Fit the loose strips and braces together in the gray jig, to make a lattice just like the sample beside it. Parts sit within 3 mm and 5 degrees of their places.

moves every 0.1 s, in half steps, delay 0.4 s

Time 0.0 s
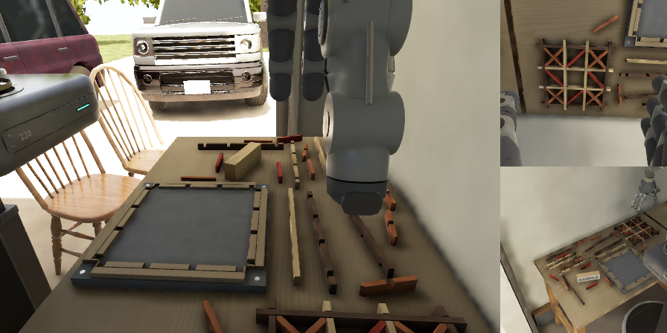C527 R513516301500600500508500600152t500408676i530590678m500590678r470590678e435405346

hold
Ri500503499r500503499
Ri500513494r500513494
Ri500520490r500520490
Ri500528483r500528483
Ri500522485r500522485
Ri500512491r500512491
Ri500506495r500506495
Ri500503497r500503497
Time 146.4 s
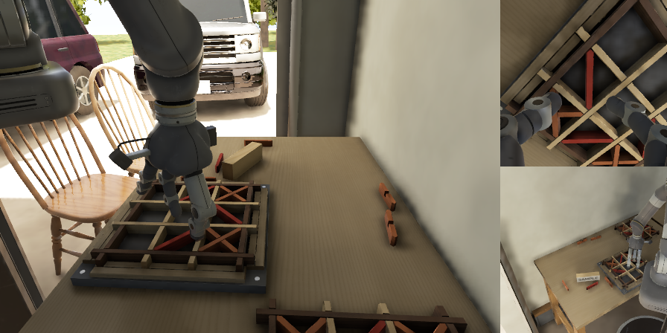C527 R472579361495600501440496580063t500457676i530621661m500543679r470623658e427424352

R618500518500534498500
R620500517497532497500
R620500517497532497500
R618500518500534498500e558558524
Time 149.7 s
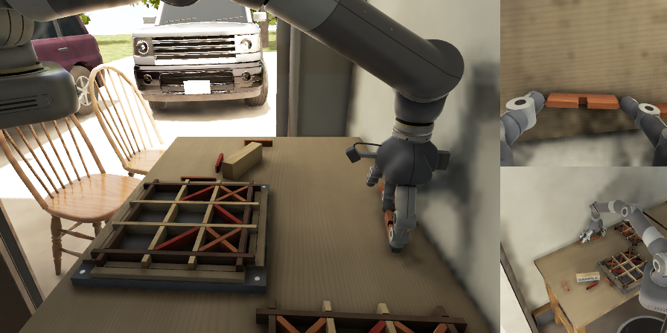C527 R567594374500600502524498597093t500439676i530625657m500555678r470624657e477484374

Ri500492506r500493506
Ri500493505r500492506
Rr500495504
R500498500i500494504
R500482500
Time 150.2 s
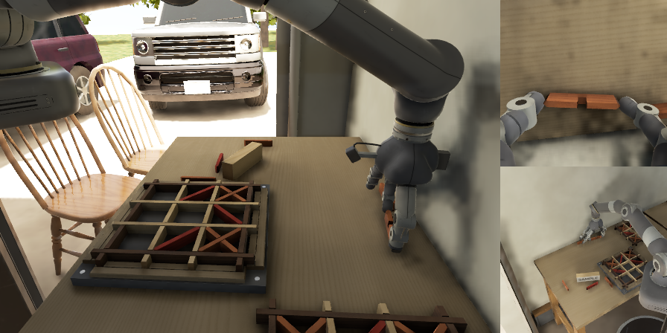C527 R567594374500600502524498597092t500439676i530620661m500554678r470619662e477484374

R496460501i500495503r500501499
R482430502
R465414501i500497502
R441436502i500498501r500499501
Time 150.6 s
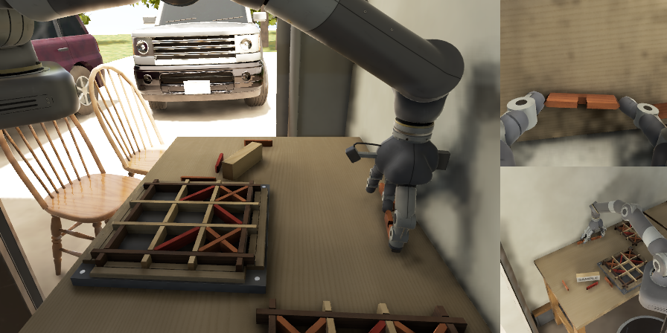C527 R567594374500600502524498597091t500440676i530612667m500554678r470613667e477484374

R419472505500502500500r500497502
R407492505r500498501e453418473
R395496508r500500499e450422476
R385500508r500499500e447426483
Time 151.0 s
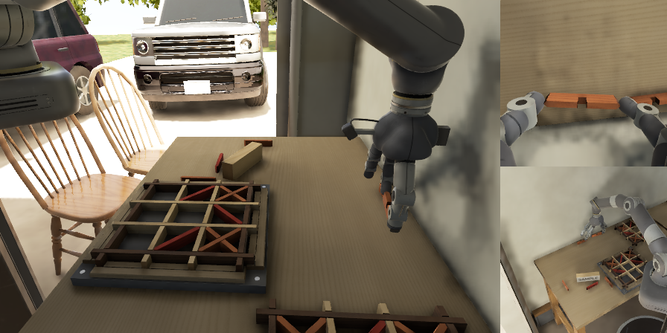C527 R563581374501600502524498597091t500440676i530607670m500554678r470613667e473469372

R383508508r500496502e450436488
R399526507r500494503
R438554505
R470570502
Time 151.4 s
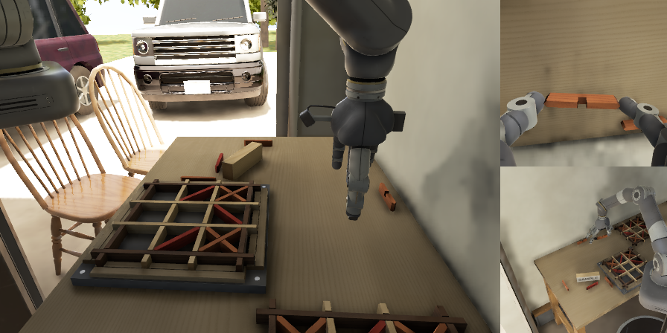C527 R543577375502600501525498597091t500440676i530605671m500554678r470611668e463449367

R490560502
R498540500500500500500t500503500m500496500
R498526500t500501500m500499500
R500516500t500499500m500501500
